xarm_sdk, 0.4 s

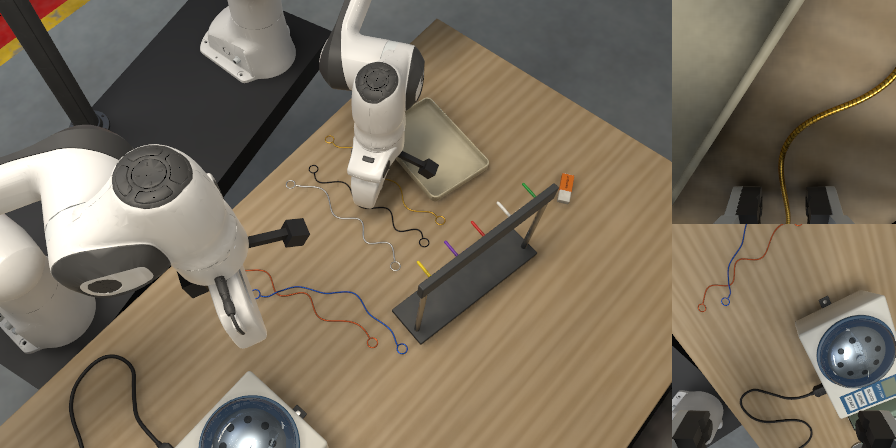R 482 -244 355, 9 8 -99, 79 -61 2, 80. L 470 168 15, 5 1 -100, 17 -99 0, 24. Camera 782 -449 1162, -26 37 -89, 86 51 -4
right.set_servo_cartesian([482.1, -244.1, 355.0, 178.7, -7.2, 52.3])
right.set_gripper_position(850)
left.set_servo_cartesian([470.2, 168.4, 14.9, -179.9, -3.0, 9.9])
left.set_gripper_position(253)

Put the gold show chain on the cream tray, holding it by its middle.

left.set_servo_cartesian([470.1, 168.2, 11.7, -179.9, -3.0, 9.9])
